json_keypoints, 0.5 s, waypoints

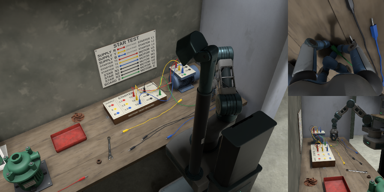R 447 -375 779, 2 -7 -100, -29 95 -8, 0, tips 0 -38 158, 19 0 159, 0 -23 98, -8 0 155. Base. Camera -532 624 2006, 67 -32 -67, -49 -87 -7
{"arm": {"points": [445.1, -366.1, 898.6, 449.8, -384.6, 779.7, 444.0, -365.5, 778.2], "thumb": [0.0, -38.5, 158.4], "index": [18.6, 0.0, 158.6], "middle": [0.0, -23.2, 98.1], "ring": [-7.9, 0.0, 155.3]}, "base": [0.0, 0.0, 0.000]}

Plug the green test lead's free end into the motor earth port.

{"arm": {"points": [444.5, -366.5, 910.1, 449.6, -384.7, 791.2, 443.9, -365.6, 789.7], "thumb": [0.0, -36.5, 158.4], "index": [2.6, 0.0, 150.6], "middle": [0.0, -23.9, 97.9], "ring": [4.7, 0.0, 148.0]}}
